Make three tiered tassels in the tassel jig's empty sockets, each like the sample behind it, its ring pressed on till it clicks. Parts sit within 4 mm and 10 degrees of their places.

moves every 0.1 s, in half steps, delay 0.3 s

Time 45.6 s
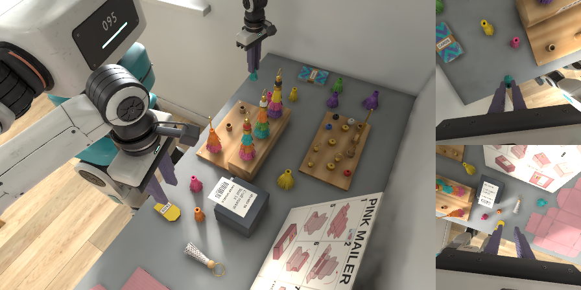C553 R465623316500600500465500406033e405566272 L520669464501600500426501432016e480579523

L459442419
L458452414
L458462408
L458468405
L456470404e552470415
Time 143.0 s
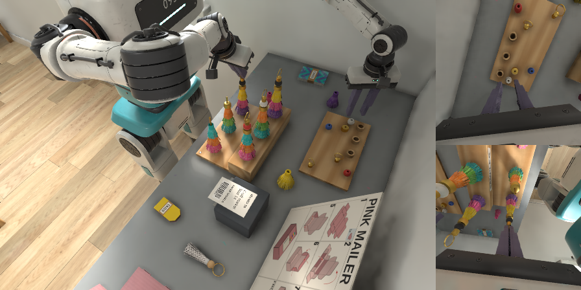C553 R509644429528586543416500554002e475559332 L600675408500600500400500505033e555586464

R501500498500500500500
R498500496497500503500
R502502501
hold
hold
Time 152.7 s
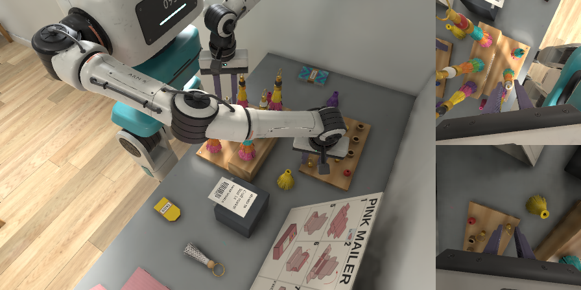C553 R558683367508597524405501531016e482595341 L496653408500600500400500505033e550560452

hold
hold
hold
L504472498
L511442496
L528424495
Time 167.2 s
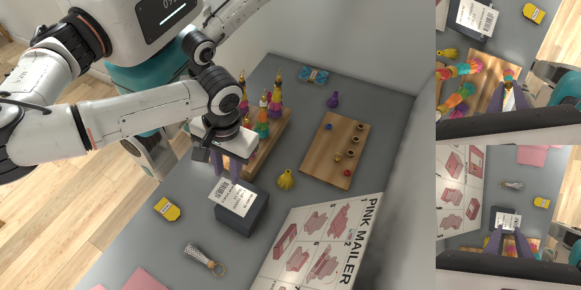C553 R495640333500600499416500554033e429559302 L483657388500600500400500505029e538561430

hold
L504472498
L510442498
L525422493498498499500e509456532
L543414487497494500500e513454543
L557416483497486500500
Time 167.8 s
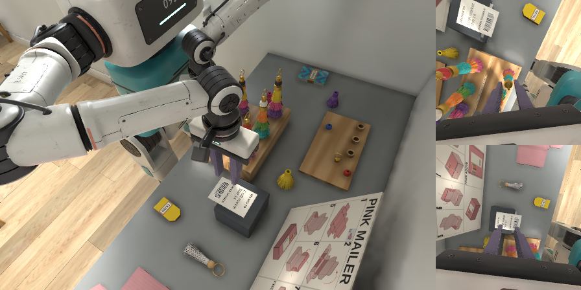C553 R495640333500600499416500554033e429559302 L484652388500600500400500505033e539558432

R500500500 L568422482494482500500
L581432483493480499500
L588442484493476499500
L595458485493476499500
L601476484494478498500e514496542
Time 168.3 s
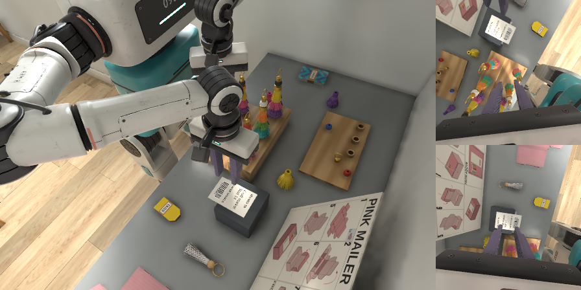C553 R495640333500600499416500554033e429558302 L498630384500600496400500494033e544548446

L602500483493478496500e512504532
L601516479493478496500
L598534476493476496500
L595546473493476496500
L589554471493476496500
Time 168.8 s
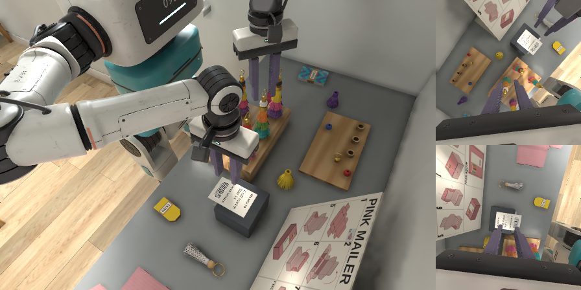C553 R495640333500600499416500554033e429558302 L525623379503599489404500472033e549550457

L584560470491478495500e506530490
L581566467492478493500
L580568469492476493500
L576570468492476493500
L574572466492478493500
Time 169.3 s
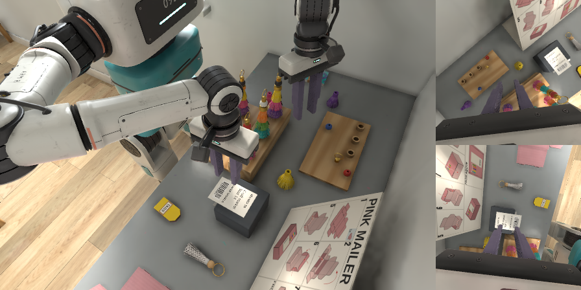C553 R495640333500600499416500554033e429558302 L551637371509598484413500451033e551560455

L573572468494482495500
L570574468495486496500e487550460
L566574467495492496500
L559570469497496497500
L542558476
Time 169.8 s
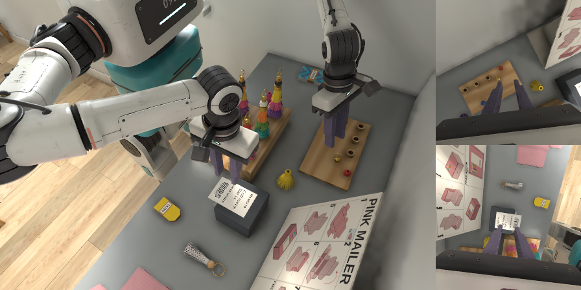C553 R495640333500600499416500554033e429558302 L572657363516597482424500435033e550574446

L526544483
L511530491
L502518494
hold
hold
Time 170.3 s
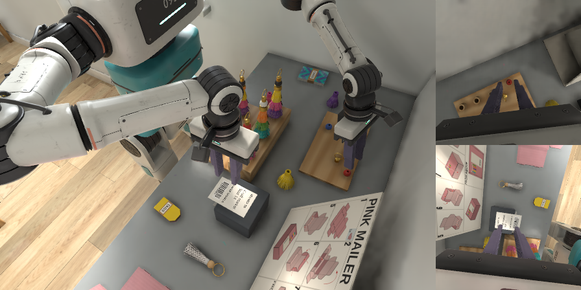C553 R495640333500600499416500554033e429558302 L584673358517597482426500432033e545587436

L498500499
hold
L500502500
L499514502
L497530500
L498542499
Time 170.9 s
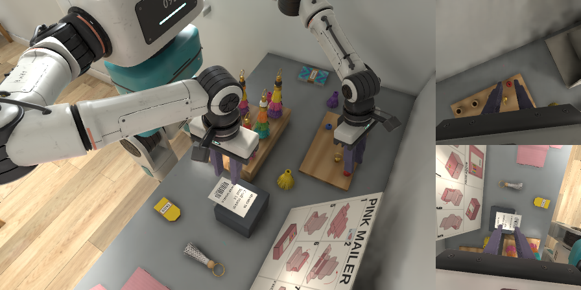C553 R495640333500600499416500554033e429558302 L584675357518597481426500433033e544588436

L500546500
L500536500
L500524500
L500512500
hold
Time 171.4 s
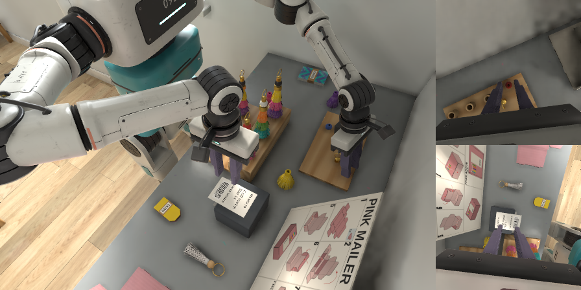C553 R495640333500600499416500554033e429558302 L584684357517597481426500433033e541594434

hold
L500500500500500500487
hold
hold
hold
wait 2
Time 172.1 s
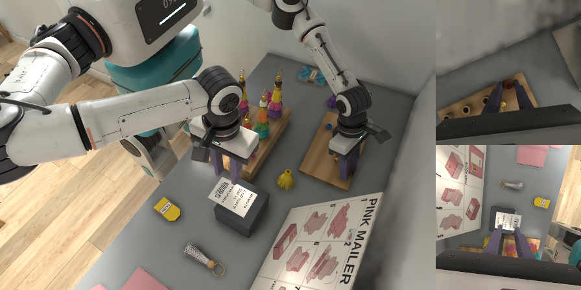C553 R495640333500600499416500554033e429558302 L584686357518597481426500433033e541596433

L500500500500500500497
hold
L500500500500500500496
L500500500500500500508
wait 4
L485478503
L466454505e532446533
L454434510
L440426514
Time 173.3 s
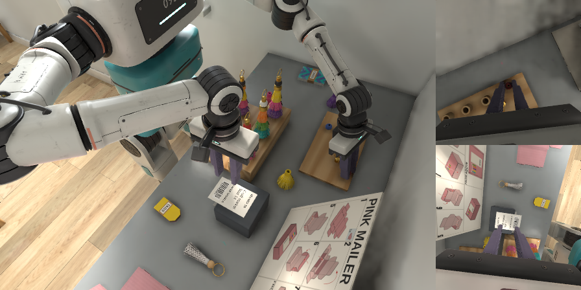C553 R495640333500600499416500554033e429558302 L583685357518597481426500433021e542594435

L434422515500502503500
L433420516500506503500e516434530
L433420516502516501500
L432422518502526501500
L430424516502532501500
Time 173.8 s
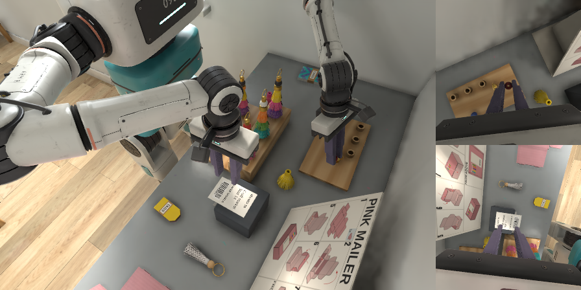C553 R495640333499600499416500554033e429558302 L567664361518596480425500434021e550575445

L429424518502536501500
L428426519502536501500e501454530
L427430524502536501500e499456528
L425434528502538501500e499464528
L423438531502538501500e499470528
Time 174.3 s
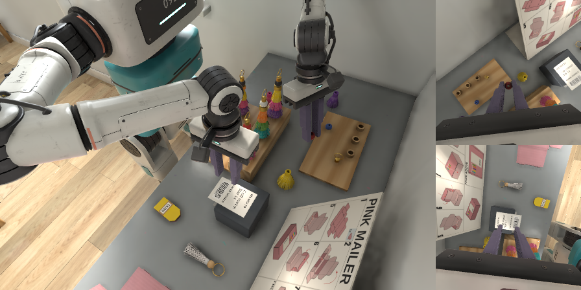C553 R495640333500600499416500554033e429558302 L547644366511596476409500459021e552561454

L419446536502536501500e498472527
L416454539502536501500e497474524
L411466542502536501500e499480523
L410478543502536501500e498486514
L407496541502536501500e499492504
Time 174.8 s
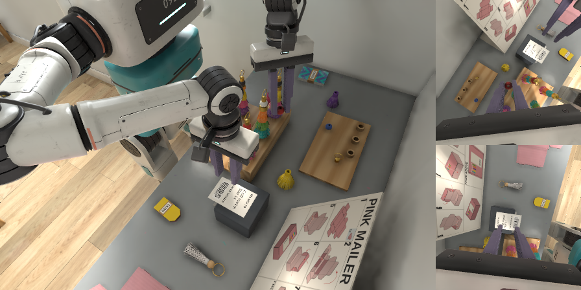C553 R495640333500600499416500554033e429558302 L526628375503597474400501492021e551552462

L403510535500536503500e496498489
L403528527499530502500
L406540519500522500500
L416550509502512501500
L428556504
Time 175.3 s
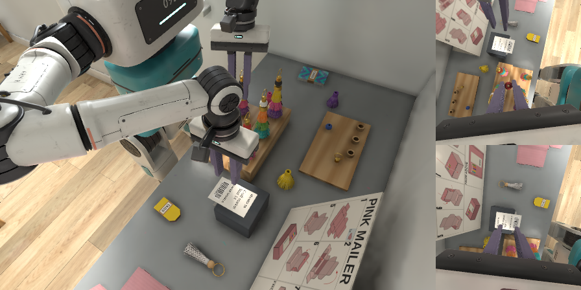C553 R495640333500600499416500554033e429558302 L499628386494596474403501525021e550550461

L452552501
L475540502499502502500
L492528501
L498516499500500500500e497502492
L501508498
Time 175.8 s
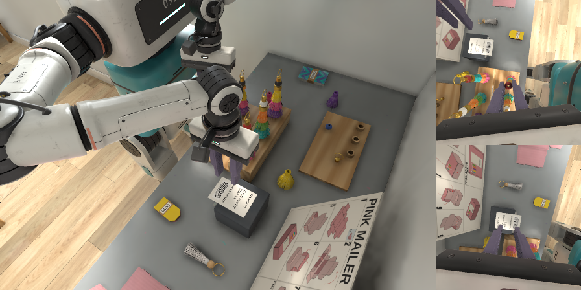C553 R495640333500600499416500554033e429558302 L483641387492597475405500531021e547554446

hold
L500500500
hold
hold
L500504500
L500510500
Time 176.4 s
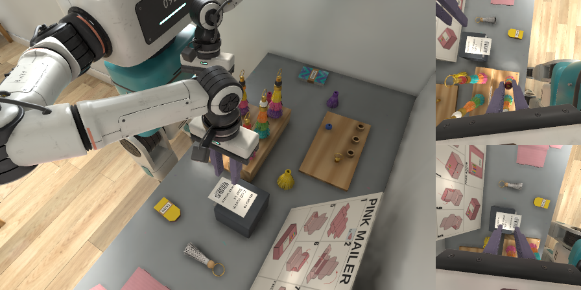C553 R495640333500600499416500554033e429558302 L483644387492597475405500530021e546555445

L500514500
L500516500
L500522500
L500526500
L500524500
L500522500
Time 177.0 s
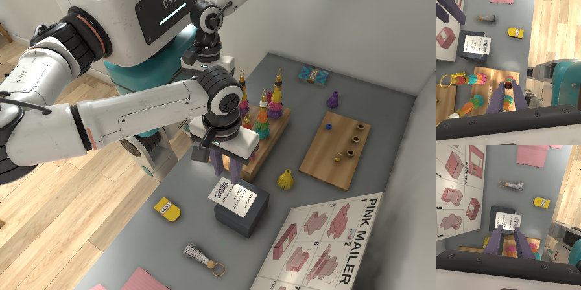C553 R495640333500600499416500554033e429558302 L483647387492597476405500531021e546557444

L500512500
L500504500
hold
hold
L500500500500500500512
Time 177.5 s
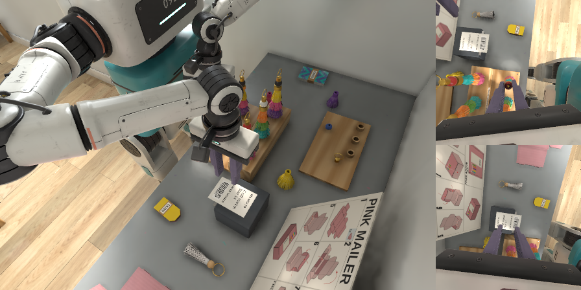C553 R495640333500600499416500554033e429558302 L483652387492597475405500531021e546560443

hold
hold
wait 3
L508474499
L518446497500498500500
L539430494500492500500
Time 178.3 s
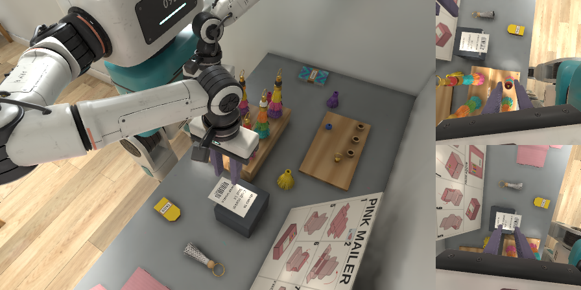C553 R495640333500600499416500554033e429558302 L483652387492597475405500531033e546560443

L560426489500486500500e510460556
L577430485500478500500e508464558
L585436484500470500500
L592446482500466500500
L596456478500466500500
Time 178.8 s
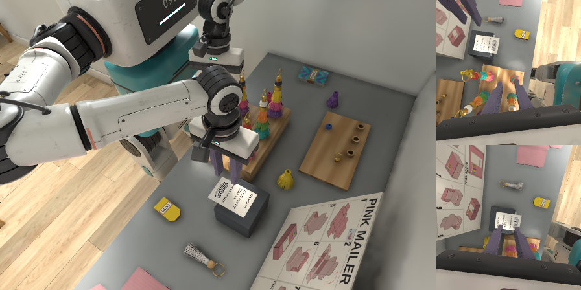C553 R495640333500600499416500554033e429558302 L493636385494597475403500523033e549551455

L599470474501466498500
L599488474501468498500e501498511
L599512474500468500500e503508505
L598532476498466499500
L594550481498466499500
